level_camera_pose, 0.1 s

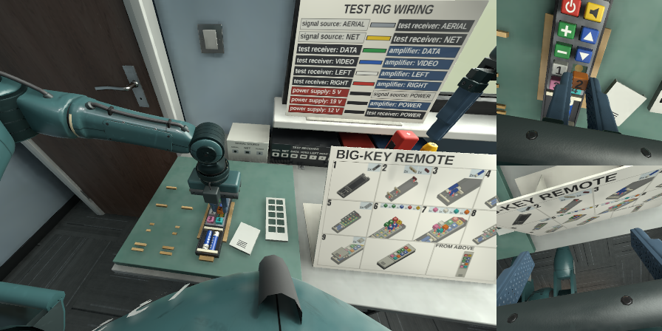R 346 150 228, -1 100 1, 99 1 -12, 110. L -75 410 276, 0 100 0, 99 0 -13, 17. Base. Camera 496, 0 68 73, 100 0 0
R587537307499600501599501488110 L481603319500600500599500487017 B500500500

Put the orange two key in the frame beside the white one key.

L481603319500600500599500487011
